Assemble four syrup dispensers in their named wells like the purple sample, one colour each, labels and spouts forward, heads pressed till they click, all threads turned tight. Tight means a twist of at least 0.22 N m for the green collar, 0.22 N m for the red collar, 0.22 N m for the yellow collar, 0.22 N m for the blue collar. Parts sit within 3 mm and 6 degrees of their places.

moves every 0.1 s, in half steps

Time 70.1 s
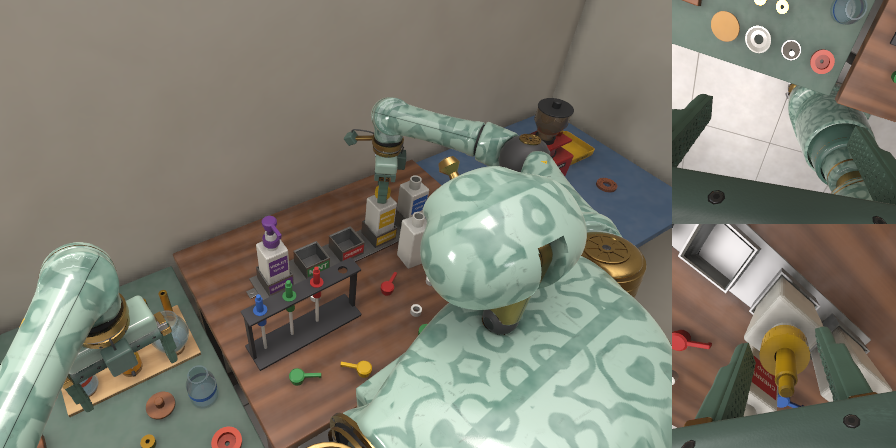C545 R532710486500600500496500600050e591650444 L432668339500600500579500561110e426632270

R502500500502382500500
R501500498502382500500
R500498500500392500500
R500500500500432500500
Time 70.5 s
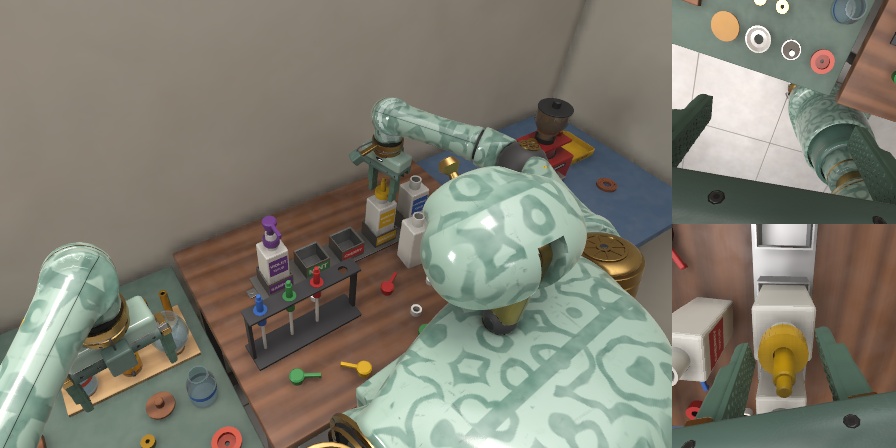C545 R532710486500600500422500562050e591654444 L432668339500600500579500561110e426632270

hold
hold
R500498498500500500500
hold
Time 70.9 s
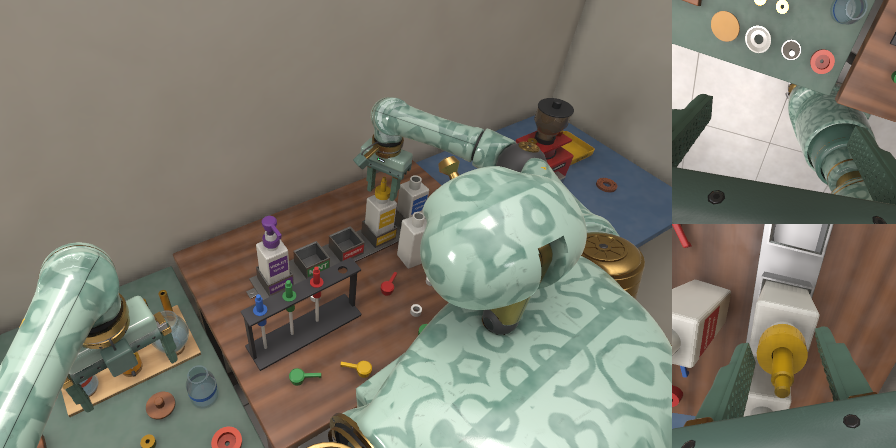C545 R532710486500600500416500554050e591654444 L432668339500600500579500561110e426632270

R500498500500500500481
hold
hold
hold
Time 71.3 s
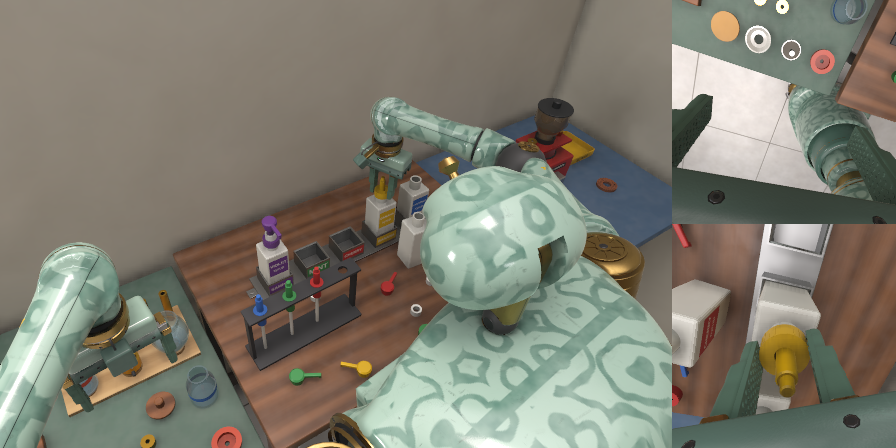C545 R532710486500600500416500554036e591654444 L432668339500600500579500561110e426632270

R501498498500508500500
R501500498500544500494
R500500500500584500500
R500500500500604500500
